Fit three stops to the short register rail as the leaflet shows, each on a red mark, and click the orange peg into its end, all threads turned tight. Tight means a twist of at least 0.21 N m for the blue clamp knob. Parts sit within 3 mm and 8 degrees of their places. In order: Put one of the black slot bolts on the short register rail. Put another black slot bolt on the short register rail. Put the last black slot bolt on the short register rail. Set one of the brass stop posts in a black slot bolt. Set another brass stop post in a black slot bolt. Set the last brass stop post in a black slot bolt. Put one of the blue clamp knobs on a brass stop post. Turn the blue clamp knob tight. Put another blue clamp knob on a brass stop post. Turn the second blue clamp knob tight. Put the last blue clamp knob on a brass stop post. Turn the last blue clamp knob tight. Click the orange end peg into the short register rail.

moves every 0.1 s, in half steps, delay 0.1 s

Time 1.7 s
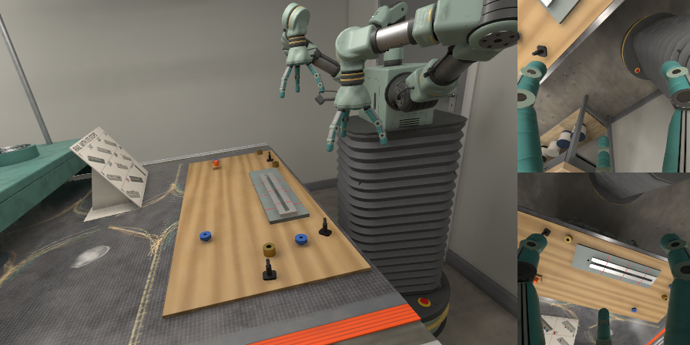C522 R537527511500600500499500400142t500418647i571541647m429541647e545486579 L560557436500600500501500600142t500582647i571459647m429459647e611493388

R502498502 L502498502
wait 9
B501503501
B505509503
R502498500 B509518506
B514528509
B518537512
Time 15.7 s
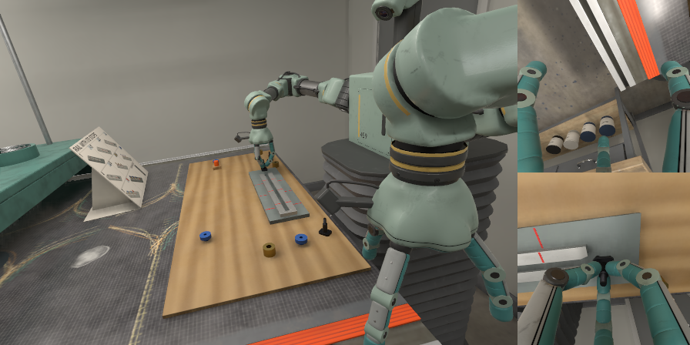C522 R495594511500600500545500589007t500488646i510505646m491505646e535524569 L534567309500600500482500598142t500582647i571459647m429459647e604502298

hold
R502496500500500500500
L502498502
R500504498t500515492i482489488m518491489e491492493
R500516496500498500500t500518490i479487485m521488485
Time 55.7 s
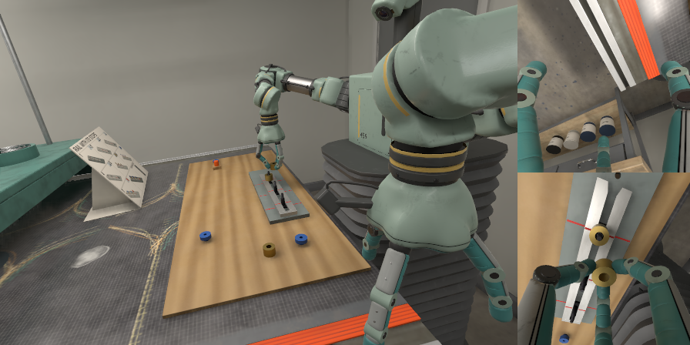C522 R504585478500600501600500498023t500481646i517510646m483509646e511514546 L534567309500600500482500598142t500582647i571459647m429459647e604502298

R499510434
R500516462i482488489m519492490
R500512484
hold
hold
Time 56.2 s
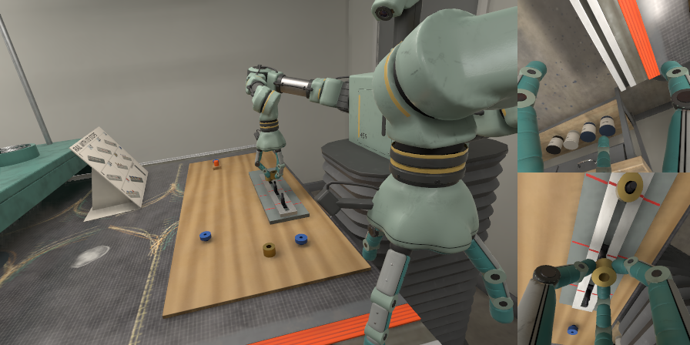C522 R504587463500600500600500498023t500481646i517510646m484509646e501514532 L534567309500600500482500598142t500582647i571459647m429459647e604502298

R502498502
hold
R502500502
R502506502
R500514502
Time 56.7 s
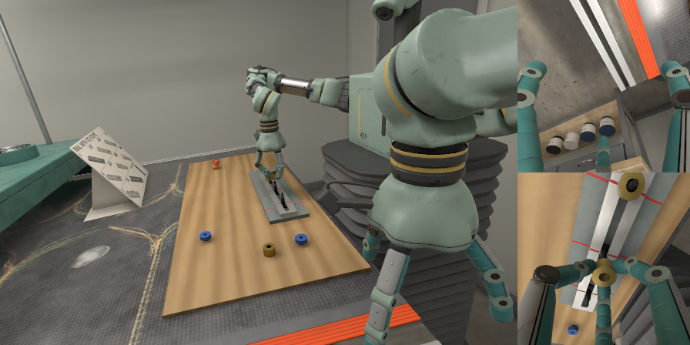C522 R504587463500600500600500497023t500481646i517510646m484510646e501514532 L534567309500600500482500598142t500582647i571459647m429459647e604502298

R500522502
R500528502
R502532502
R502532502
R502530502
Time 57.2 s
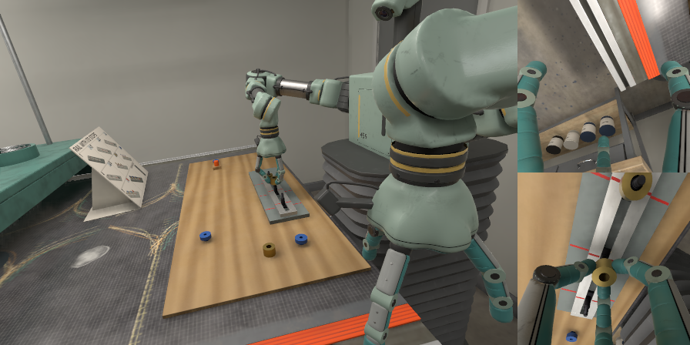C522 R503593463500600500600500498023t500481646i517510646m484510646e499519531 L534567309500600500482500598142t500582647i571459647m429459647e604502298

R502526504
R502520504
R500514504t500511495i485491492m514493493
Rt500504499i495497498m505498498
R500498504t500499500i501500500m499500500
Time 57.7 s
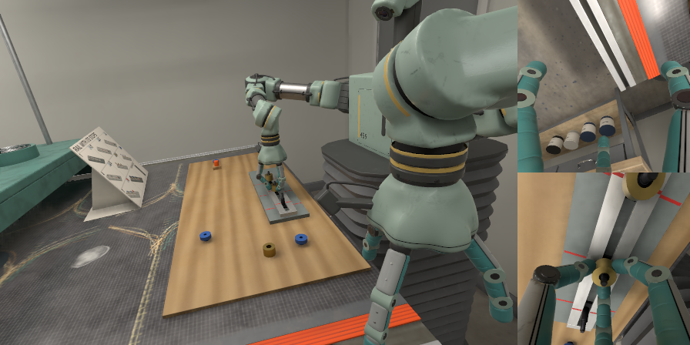C522 R503598463500600500600500498023t500481646i517510646m484510646e498522531 L534567309500600500482500598142t500582647i571459647m429459647e604502298

Rt500498500i502501500m498501500
Rt500497500i503501500m498501500
R502500502t500496500i503502500m497502500
Rt500492500i507503500m492505500
hold
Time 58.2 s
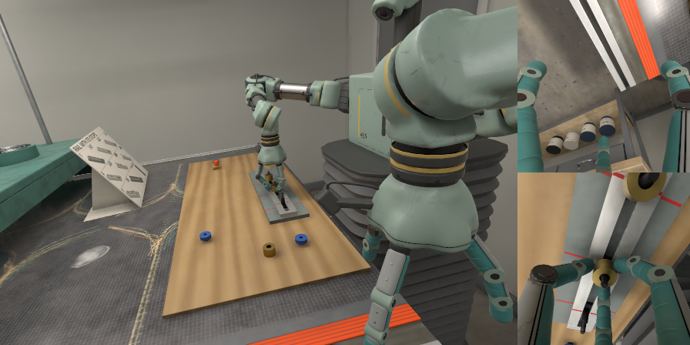C522 R503598463500600500600500497030t500477646i520512646m481511646e499522531 L534567309500600500482500598142t500582647i571459647m429459647e604502298

Rm495503500
R502494502t500498501i502502501
R502482502
R500466502
R500444500e508462501
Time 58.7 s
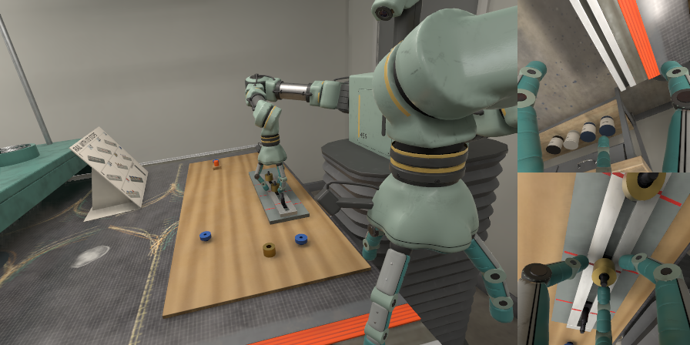C522 R503598463500600500600500498044t500470647i526515647m474515646e499521531 L534567309500600500482500598142t500582647i571459647m429459647e604502298

R499430490e507450491
R497436454
R492452414
R489474385
R487490371
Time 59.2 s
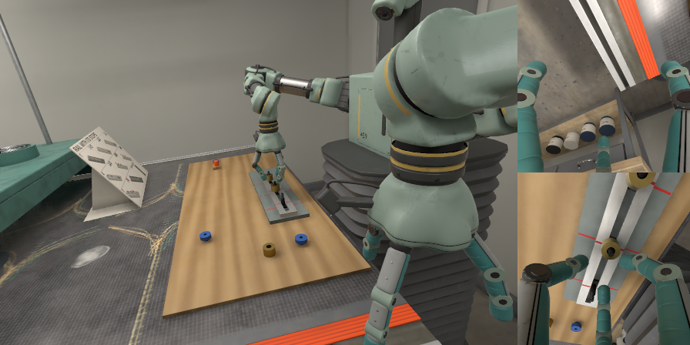C522 R503586457500600500600500498045t500470647i526516647m474515646e498513525 L535567309500600500482500598142t500582647i571459647m429459647e604502298

R489504368
R489510370
R490512372
R488514373
R487514371
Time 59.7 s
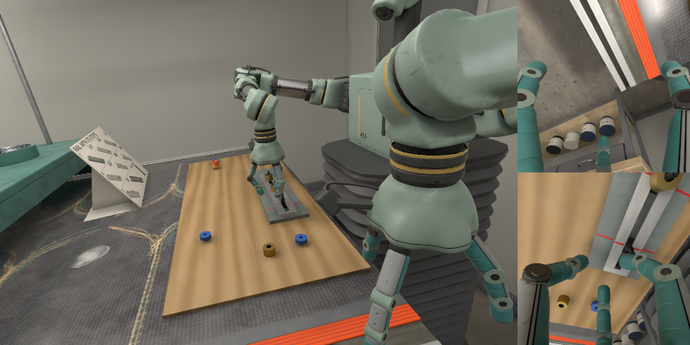C522 R499586425500600501600500497045t500470647i526516647m474515646e490514490 L534567309500600500482500598142t500582647i571459647m429459647e604502298

R487516371
R488520373
R488524379
R490530396
R493530418
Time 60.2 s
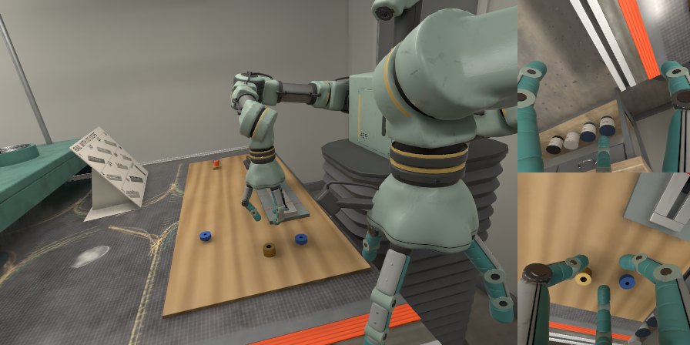C522 R496591399500600501600500497045t500470647i526516647m474515646e492518468 L534567309500600500482500598142t500582647i571459647m429459647e604502298

R496530446
R499524470
R499516490
hold
R500500502
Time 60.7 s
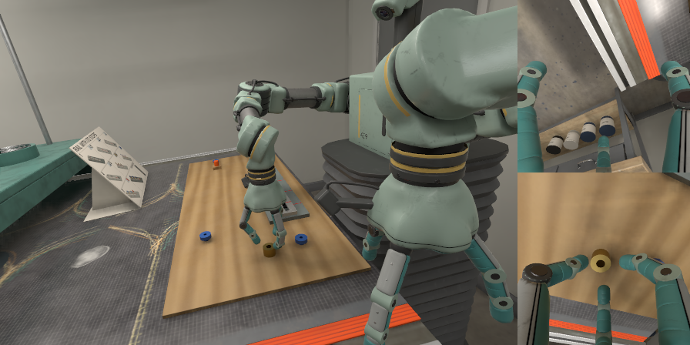C522 R495597387500600500600500498045t500470647i526516647m474515646e495523456 L534567309500600500482500598142t500582647i571459647m429459647e604502298

hold
hold
R498510502
R496524500
R496530502
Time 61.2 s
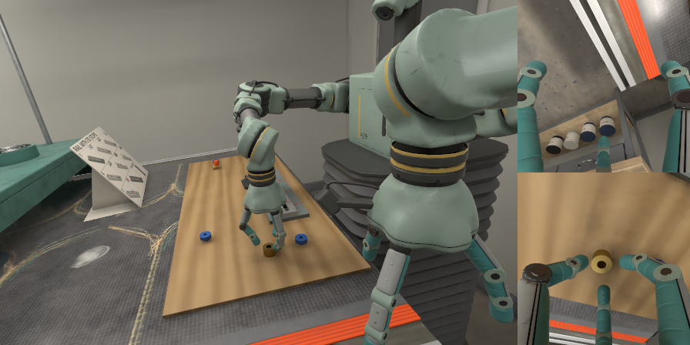C522 R495598387500600500600500498045t500470647i526516647m474515646e495524456 L534567309500600500482500598142t500582647i571459647m429459647e604502298

R498526502t500505500i496497500m502498501
R500518502t500506500i495497500m503498501
R502512502t500506500i495497500
Rt500506500i495497500m505497500
Rt500506500i495497500m505497500
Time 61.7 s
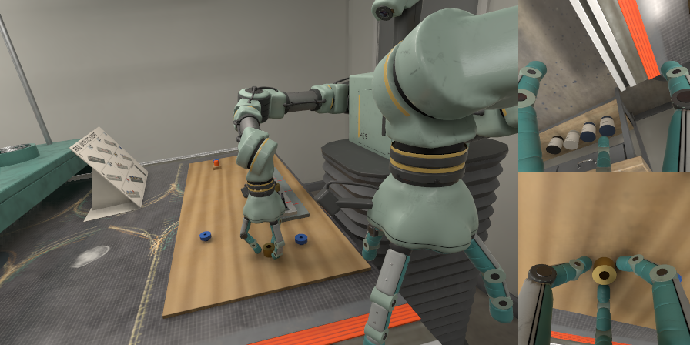C522 R494603387500600500600500497036t500475647i522513647m476514647e494528456 L534567309500600500482500598142t500582647i571459647m429459647e604502298

Rt500506500i495497500m505497500
Rt500501500i495497500m505497500
Ri499500499m505497499
Rt500505498i494496497m506497497
Rt500513495i487492493m513493493
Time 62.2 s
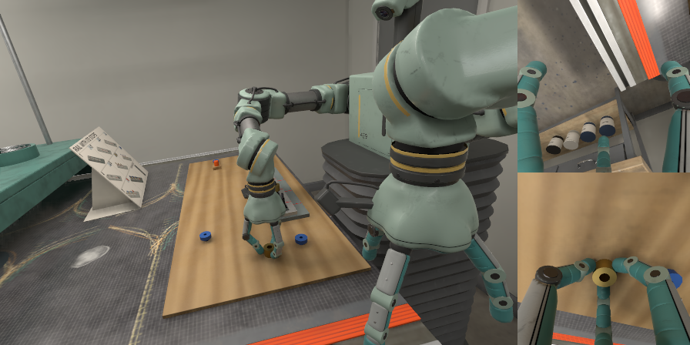C522 R494604387500600500600500498026t500480647i518510648m481510648e494528456 L534567309500600500482500598142t500582647i571459647m429459647e604502298

Rt500515494i484491492m515492492
R503486506t500513494
R506476513
R510464531
R514458551t500511495
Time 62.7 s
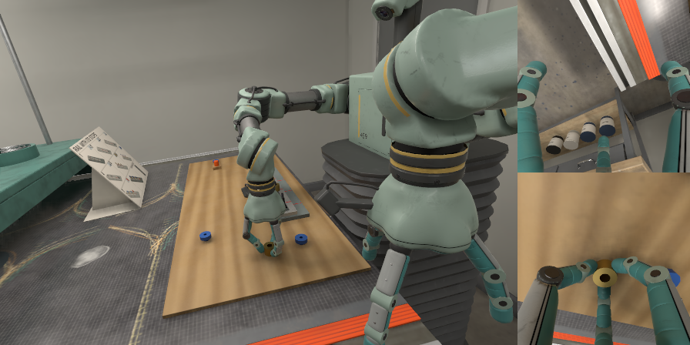C522 R494602387500600500600500498023t500482647i517510647m482511647e494527456 L534567309500600500482500598142t500582647i571459647m429459647e604502298

R518452574t500512494i484491491m515490491
R525450594t500514493i482490490m517489490
R528452606t500515492i480489488m519488489
R530456609t500516492i479489488m520488488
R531460611
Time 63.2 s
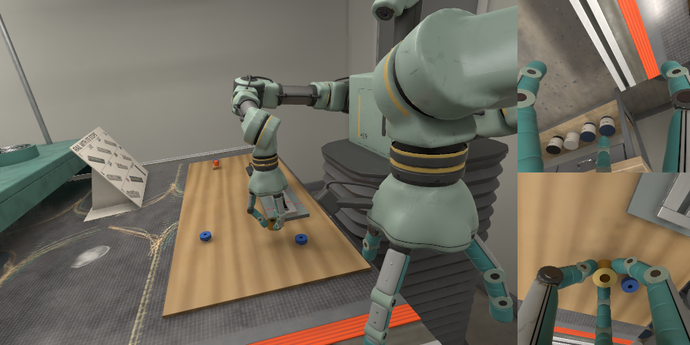C522 R498593403499600500600501497022t500483646i517510646m482510646e491519472 L534567309500600500482500598142t500582647i571459647m429459647e604502298

R531462611
R531466613
R528472609
R527482600
R523492582
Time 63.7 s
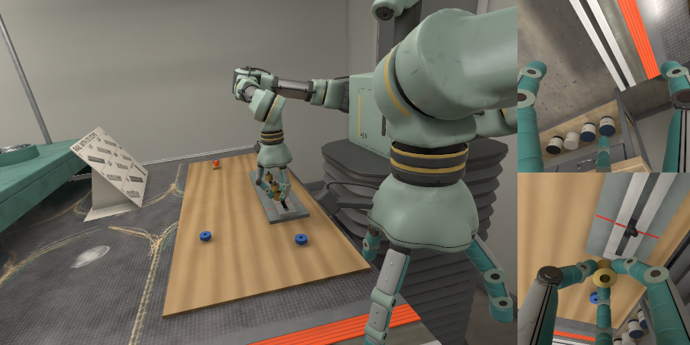C522 R504586427499600500600501498022t500483646i517510646m482510646e490513495 L534567309500600500482500598142t500582647i571459647m429459647e604502298

R516504557
R510512535
R506512517
R503506508
hold
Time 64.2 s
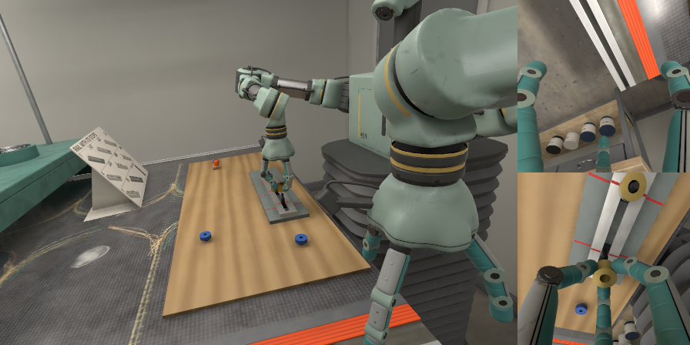C522 R507587438500600500600500498022t500483646i517510646m482510646e491514506 L534567309500600500482500598142t500582647i571459647m429459647e604502298

hold
hold
R500504502
R498512502
R498522502
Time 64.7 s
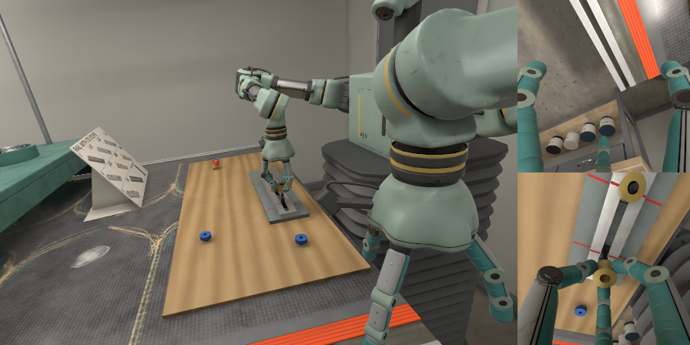C522 R507587439500600500600500498022t500483646i517510646m482510646e491514506 L534567309500600500482500598142t500582647i571459647m429459647e604502298

R500526504
R502530502e495518494
R502532504e496518496
R502532504e496516496
R502528504e496520496
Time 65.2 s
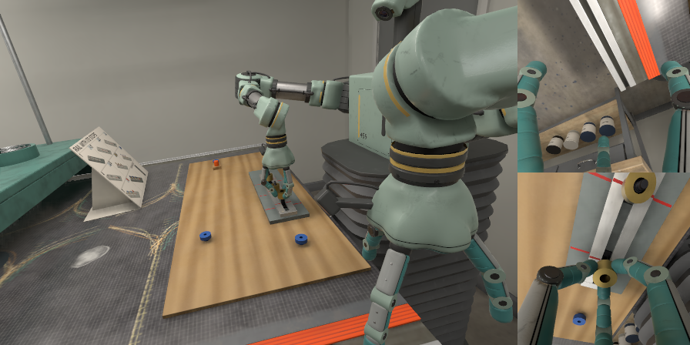C522 R507594439500600500600500498022t500483646i517510646m482510646e490518505 L534567309500600500482500598142t500582647i571459647m429459647e604502298

R502520504
R500512502t500512495i484492492m515490492
R500504502t500504499i494497498m505496498
Rt500499500i501500500m499500500
R502498502t500498500i502501500m498501500
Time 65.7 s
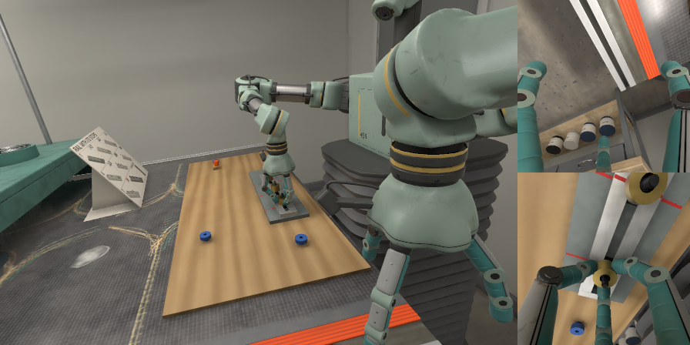C522 R507598439500600500600500498023t500482647i517510646m482511647e490521505 L534567309500600500482500598142t500582647i571459647m429459647e604502298

Rt500497500i503501500m498502500
Rt500496500i503502500m497502500
Rt500489500i508505500m492505500
Ri506504500m494503500
Ri505503500m496502500
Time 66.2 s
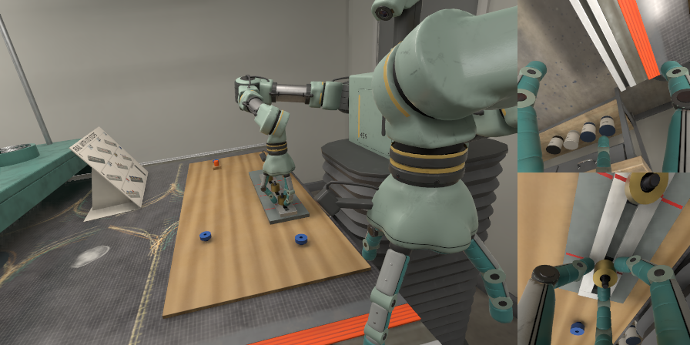C522 R507598439500600500600500497034t500476647i522512647m477513647e490521504 L534567309500600500482500598142t500582647i571459647m429459647e604502298

Rt500498500
R500494504
R500484504
R500470502
R502450502
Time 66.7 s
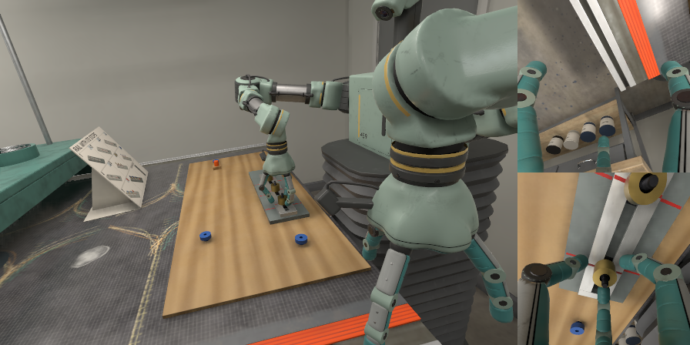C522 R507597439500600500600500497045t500469647i526515647m474515647e490519505 L534567309500600500482500598142t500582647i571459647m429459647e604502298

R504436496500496500500
R509434469500478500500
R515444436500456500500
R520468407500432500500
R522494393500416500500
